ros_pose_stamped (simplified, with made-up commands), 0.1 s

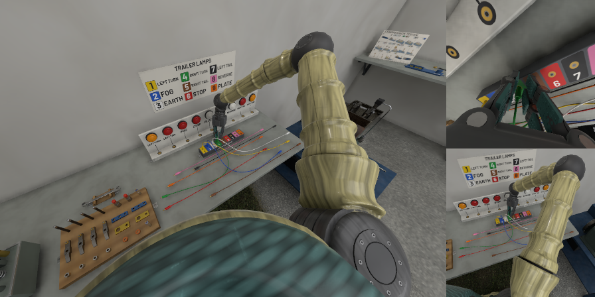R 760 -311 61, -23 21 -95, -67 -75 0, 18. Base. Head -26 49. Camera 121 -35 746, 59 -29 -76, -44 -90 0
pose: {position: {x: 0.7596, y: -0.3115, z: 0.0609}, orientation: {x: -0.922, y: 0.352, z: 0.148, w: 0.058}}
gripper: {position: 0.0177}
base: {forward: 0.0000, left: 0.0000, turn_left: 0.000}
head: {pan: -0.455, tilt: 0.855}

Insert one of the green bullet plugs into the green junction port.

pose: {position: {x: 0.7585, y: -0.3121, z: 0.0590}, orientation: {x: -0.923, y: 0.353, z: 0.146, w: 0.057}}
gripper: {position: 0.0222}
head: {pan: -0.452, tilt: 0.855}
